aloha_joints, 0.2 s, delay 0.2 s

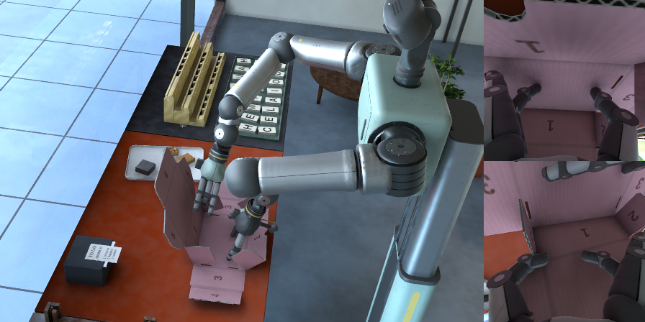R joints 79 37 -107 98 -41 -12 49, 551 -82 91, 23 36 -90, -14 93 33, 47, tips 0 -33 128, 23 101 130, 0 32 131, -23 101 130. L joints 79 5 -124 101 -59 -38 96, 438 15 21, 35 0 -94, -1 100 0, 80, tips 0 52 145, 23 -97 134, 0 -45 147, -23 -103 129. Torso joints 897. Base. Camera 367 1333 1344, 4 -80 -60, -99 -11 8
[1.381, 0.093, -2.169, 1.762, -1.030, -0.656, 1.668, 0.63, 0.000, 0.052, 0.145, 0.023, -0.097, 0.134, 0.000, -0.045, 0.147, -0.023, -0.103, 0.129, 1.370, 0.651, -1.876, 1.713, -0.716, -0.217, 0.847, 0.37, 0.000, -0.033, 0.128, 0.023, 0.101, 0.130, 0.000, 0.032, 0.131, -0.023, 0.101, 0.130, 0.897, 0.000, 0.000, 0.000]

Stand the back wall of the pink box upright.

[1.355, 0.049, -2.179, 1.689, -1.064, -0.627, 1.669, 0.80, 0.000, 0.052, 0.145, 0.023, -0.101, 0.131, 0.000, -0.066, 0.147, -0.023, -0.103, 0.129, 1.306, 0.727, -1.901, 1.861, -0.608, -0.393, 0.800, 0.39, 0.000, -0.034, 0.130, 0.023, 0.102, 0.130, 0.000, 0.032, 0.130, -0.023, 0.102, 0.130, 0.895, 0.000, 0.000, 0.000]
